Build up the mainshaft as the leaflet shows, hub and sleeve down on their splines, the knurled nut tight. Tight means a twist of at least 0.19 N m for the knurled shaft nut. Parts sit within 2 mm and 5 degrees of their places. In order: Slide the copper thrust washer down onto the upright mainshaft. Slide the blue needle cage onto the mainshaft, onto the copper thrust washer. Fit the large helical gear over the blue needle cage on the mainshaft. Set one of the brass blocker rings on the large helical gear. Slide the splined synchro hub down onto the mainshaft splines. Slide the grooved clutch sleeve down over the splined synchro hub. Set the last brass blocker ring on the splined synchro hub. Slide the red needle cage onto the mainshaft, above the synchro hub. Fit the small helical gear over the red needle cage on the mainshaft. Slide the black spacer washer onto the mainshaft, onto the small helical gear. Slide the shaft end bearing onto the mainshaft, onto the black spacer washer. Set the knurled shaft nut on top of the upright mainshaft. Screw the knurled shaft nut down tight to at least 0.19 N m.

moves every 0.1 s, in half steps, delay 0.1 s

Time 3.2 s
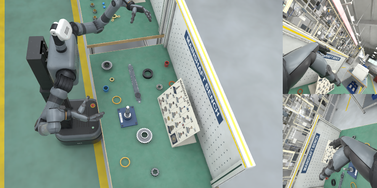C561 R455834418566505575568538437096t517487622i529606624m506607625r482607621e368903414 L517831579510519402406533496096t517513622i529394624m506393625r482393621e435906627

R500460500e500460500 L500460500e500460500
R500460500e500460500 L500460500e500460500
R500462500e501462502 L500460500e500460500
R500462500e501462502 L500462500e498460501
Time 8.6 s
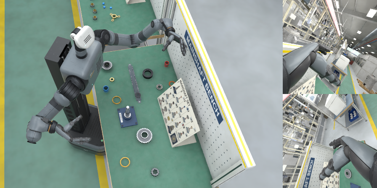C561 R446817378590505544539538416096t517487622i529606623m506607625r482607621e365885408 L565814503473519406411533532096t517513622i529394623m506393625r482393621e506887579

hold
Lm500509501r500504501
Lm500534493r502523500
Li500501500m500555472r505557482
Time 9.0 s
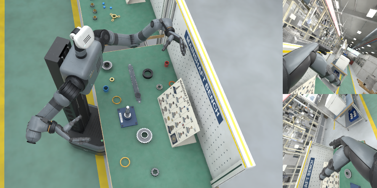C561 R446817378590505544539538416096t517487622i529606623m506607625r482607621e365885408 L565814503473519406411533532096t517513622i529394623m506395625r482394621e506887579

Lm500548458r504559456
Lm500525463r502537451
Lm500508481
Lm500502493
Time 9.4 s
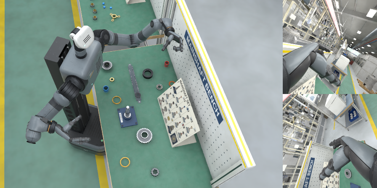C561 R446817378590505544539538416096t517487622i529606623m506607625r482607621e365885408 L564814503473519406411533532071t517513622i529395624m506454585r487459581e506887579

Lm500501495r500500495
L505500502501498502500t500496501i499509501m500500496r500499496
L523498501504494503500t500491502i499514502
L543496504507488505500t500490501i499515497
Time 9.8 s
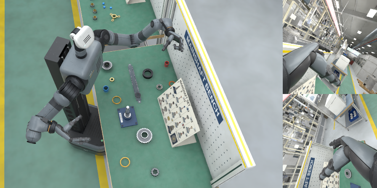C561 R446817378590505544539538416096t517487622i529606623m506607625r482607621e365885408 L565814504473519406411532532068t517512622i529398624m506456576r487460568e506887579

L558496509512480509500t500488500i499513491
L562500514514472513500t500489495i500505495
L555506518515470515500t500489493i500501499
L546512521517470514500t500487499i499510497m500500498r500500498
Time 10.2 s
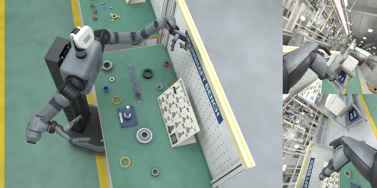C561 R446817378590505544539538416096t517487622i529606623m506607625r482607621e365885408 L577814505485525404405524521044t517497623i527416618m506456575r487460567e509881581

L537516521517468514500t500502502i500502497m500501500r500500499
L531522524517468514500t500501496i500499497m500500501r500500501
L527530524517470514500t500496497i500502500m500500499r500500501
L525538525517470514500t500503498i500498500m500499500
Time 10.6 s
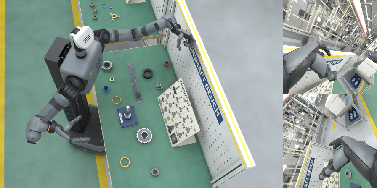C561 R446817378590505544539538416096t517487622i529606623m506607625r482607621e365885408 L586817510504536407401512501037t517491620i527419616m506457575r487460566e510875585

L521546525517470514500t500500499i500500499
L515554528517470514500t500493499i499506498m500500499r500500498
L514562529517472514500t500500497i500498500m500500501r500501500
L512572530517472514500r500500501
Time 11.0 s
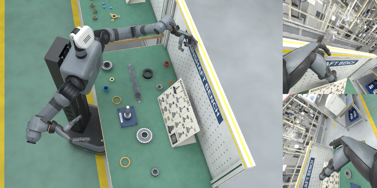C561 R446817378590505544539538416096t517487622i529606623m506607625r482607621e365885408 L591828516520548415402502479033t517488617i527421615m506456574r487460566e508874590

L508588532518470515500m500500501r500500501
L517602536514472517500i501494500
L518606538514474517500i501494500
L518614538512476518500i501492499
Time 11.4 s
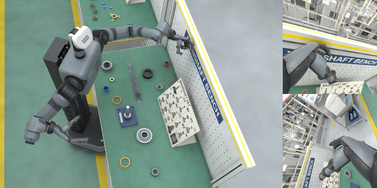C561 R444817377590504544539538416096t517487622i529606623m506607625r482607621e365885408 L591844522532560427409499459035t517490615i527422616m506456575r487460567e503877593

L506606528509480513500i500499500
L493600524510480510500i500502500e467524516
L486596521511482508500
L488598520511484508500
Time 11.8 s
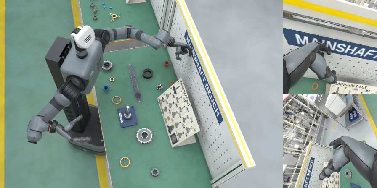C561 R447817378590505544539538416096t517487622i529606623m506607625r482607621e365885408 L594869531537570439418493443038t517490615i527416616m506456575r487460567e496883596

L494602522509486509500
L497606524507488508500
L495604523506488506500e467524507
L488602520507488505500e468522504
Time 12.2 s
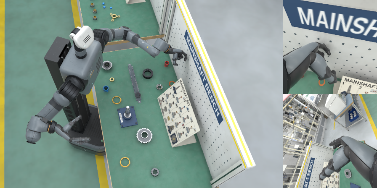C561 R446817378590505544539538416096t517487622i529606623m506607625r482607621e365885408 L592891536539576448425493434037t517490615i527417616m506456575r487460567e489890597

L487600518507488505500e470524498
L489602517505490504500e470526496
L490604519505492504500e472526495
L490604519505492504500e473524492
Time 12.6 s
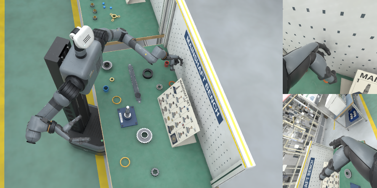C561 R446817378590505544539538416096t517487622i529606623m506607625r482607621e365885408 L590914540541579455432493427037t517490615i527417616m506456575r487460567e482895597

L489604517505492504500e475524488
L486602517504492503500e477524487
L486602517504492503500e479524486
L488604516504494503500e481524483
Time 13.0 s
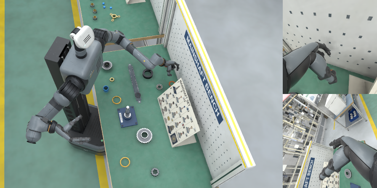C561 R446817378590505544539538416096t517487622i529606623m506607625r482607621e365885408 L588937544541582460436494423037t517490615i527417616m506456575r487460567e477900595

L490596515503496501500e484522479
L490586515501496502500e487518480
L490564510501496502500e492514486
L494540506
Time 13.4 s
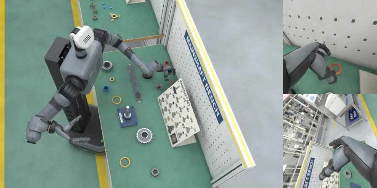C561 R446817378590505544539538416096t517487622i529606623m506607625r482607621e365885408 L586959548540584463439494421037t517490615i527417616m506456575r487460567e473905591

L496518502
hold
L500500500
hold
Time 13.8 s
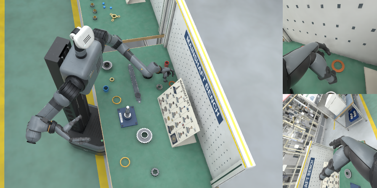C561 R446817378590505544539538416096t517487622i529606623m506607625r482607621e365885408 L585964548541584464440494420037t517490615i527417616m506456575r487460567e473906590

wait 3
L515504490
L529510477
L529526475
L525540479
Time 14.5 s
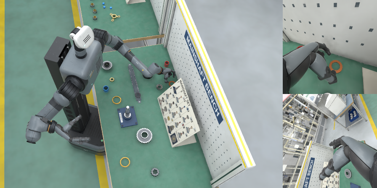C561 R446817378590505544539538416096t517487622i529606623m506607625r482607621e365885408 L588965546541584463440494420037t517490615i527417616m506456575r487460567e475907587

L514542488
L504534495
L500526500
L499518503
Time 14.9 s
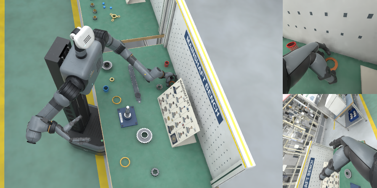C561 R446817378590505544539538416096t517487622i529606623m506607625r482607621e365885408 L591974543540584463440494420037t517490615i527417616m506456575r487460567e479909580

L500510500
hold
L500506500
hold
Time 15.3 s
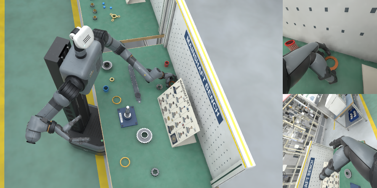C561 R446817378590505544539538416096t517487622i529606623m506607625r482607621e365885408 L591975543541584463440494420037t518490614i527417616m506456575r487460567e479909579

Lt499498496i500503496
Lt499495493i500505493
L500506500i500505494
L500502500t500495497i500504497
Lt500499500i500501500
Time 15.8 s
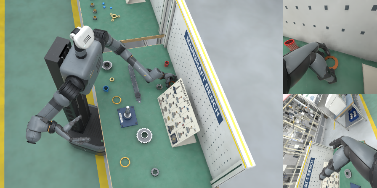C561 R446817378590505544539538416096t517487622i529606623m506607625r482607621e365885408 L591976543541584463440494420031t517486608i527421610m506456575r487460567e479909579

Lt501497501i500505500m500500499r500500499
Lt501495500i500507499m500500497r500500497
Lt500494499i499508498
Lm500500497r500500497
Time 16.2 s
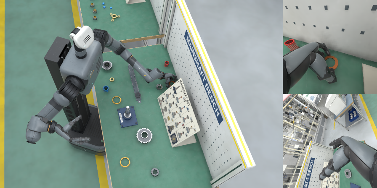C561 R446817378590505544539538416096t517487622i529606623m506607625r482607621e365885408 L591976543541584464440494420031t517486609i527421610m506456574r487460566e479909579

Lm500500497r500500497
Lt501493499m500500497r500500497
Lm500500497r500500497
L500500500
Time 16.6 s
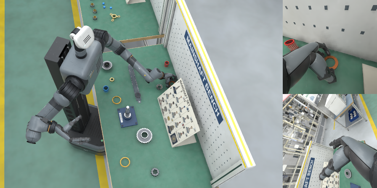C561 R446817378590505544539538416096t517487622i529606623m506607625r482607621e365885408 L591976543541584464440494420031t517486609i527421610m506456569r487460561e479909579

L500492500m500500497r500499497e504494507
L500484500
L502480499m500500497r500499498
L500478500
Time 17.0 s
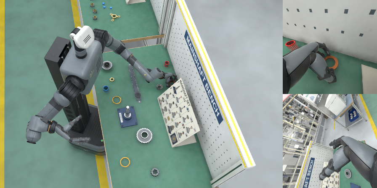C561 R446817378590505544539538416096t517487622i529606623m506607625r482607621e365885408 L591974543541584464440494420031t517486609i527421610m506456566r487459558e479908580

L500470500
L500466500m500499498r500499499
L500468500
L501474502
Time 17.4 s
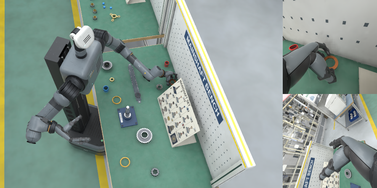C561 R446817378590505544539538416096t517487622i529606623m506607625r482607621e365885408 L591968543541584464440494420031t517486609i527421610m506455564r487458557e479908582

L500484500
hold
hold
hold
L499480498500504500500
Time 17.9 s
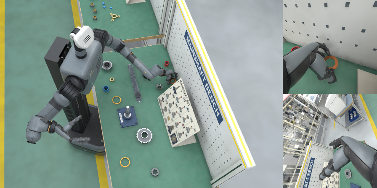C561 R446817378590505544539538416096t517487622i529606623m506607625r482607621e365885408 L591965543541584464440495420031t517486609i527421610m506455563r486458557e479907583

L495456496500512500500e500484530
L484436488500520500500e495474546
L470424475500528500500e491470550
L457426462501534502500e488468550
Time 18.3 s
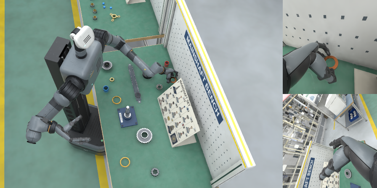C561 R446817378590505544539538416096t517487622i529606623m506607625r482607621e365885408 L590957541538584460434495425031t517486609i527421610m506455563r486458557e478904589

L449434453501536502500e489468547
L442444448498538501500
L440454444498538501500
L436460442501538502500
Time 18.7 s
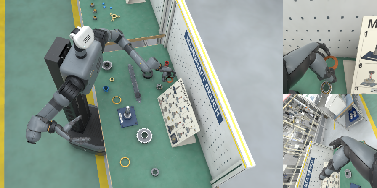C561 R446817378590505544539538416096t517487622i529606623m506607625r482607621e365885408 L578942531526584452416495446031t517486609i527421610m506455563r486458557e475898599

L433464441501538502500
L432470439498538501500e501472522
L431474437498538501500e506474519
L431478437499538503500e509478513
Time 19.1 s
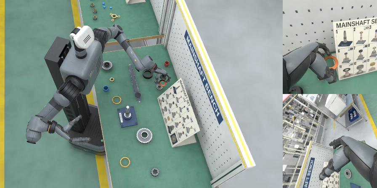C561 R446817378590505544539538416096t517487622i529606623m506607625r482607621e365885408 L563934518511584448404494471031t517486609i527421610m506455563r486458557e474892604

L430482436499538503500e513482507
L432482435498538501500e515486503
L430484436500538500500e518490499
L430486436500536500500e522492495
